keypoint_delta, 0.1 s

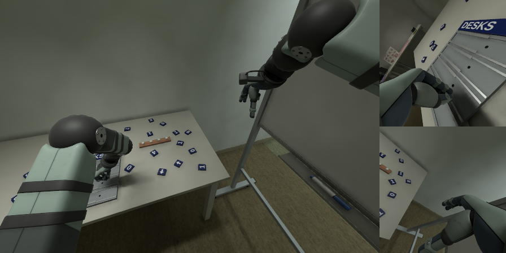R 190 223 387, 0 100 0, 3 0 100, 81, tips 13 -11 103, 20 89 104, 5 90 105, -9 34 55. L -397 588 351, 0 100 0, 95 0 30, 0, tips 13 -34 105, 20 -42 106, 5 -42 105, -8 -34 56. Base. Camera 643, 0 62 78, 100 0 0

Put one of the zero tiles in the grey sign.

R500500500t500500500i500500500m500500500r500500500 L510497511520500502479500498t500516500i502484501m500487500r500500500
